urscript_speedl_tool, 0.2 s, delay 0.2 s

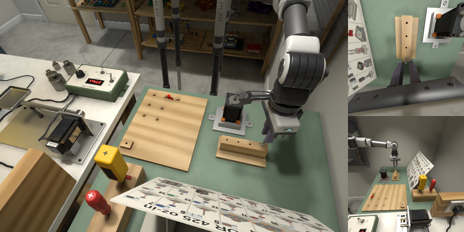R 225 493 314, 1 100 0, 3 0 100, 16. Base. Camera 612, -5 78 62, 100 7 0

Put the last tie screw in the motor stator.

speedl(in_tool([0.000, 0.000, 0.022, 0.00, 0.00, 0.00]), a=5)
rq_move(217)
set_base([0.000, 0.000, 0.00])
